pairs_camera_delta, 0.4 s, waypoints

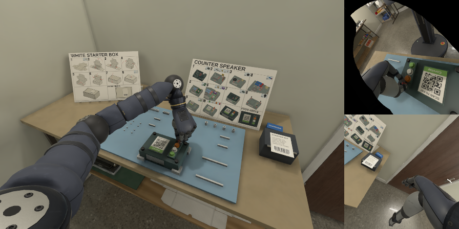R 500 122 248, 0 80 60, 54 -50 67, 96, tips 15 -12 123, 21 106 124, 4 106 125, -13 107 122, -28 104 102. L 29 103 650, -4 74 67, -43 -62 66, 0, tips 16 -37 124, 16 -55 126, 7 -45 64, -10 -43 57, -22 -41 52. Base. Head 33 37. Camera 559, 0 -80 -60

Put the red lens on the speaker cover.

R: position x=+0 y=+0 z=+0 | L: position x=-3 y=+0 z=+5 rotation rx=-7.4 ry=+2.2 rz=-3.0 thumb thumb_x=+1 thumb_y=-5 thumb_z=-1 index index_x=+1 index_y=+4 index_z=-1 middle middle_x=+0 middle_y=+1 middle_z=+3 ring ring_x=+0 ring_y=+2 ring_z=+3 little little_x=+1 little_y=+0 little_z=+2 | base forward=+0 left=+0 turn_left=+0.0 | head pan=-0.1 tilt=+0.0
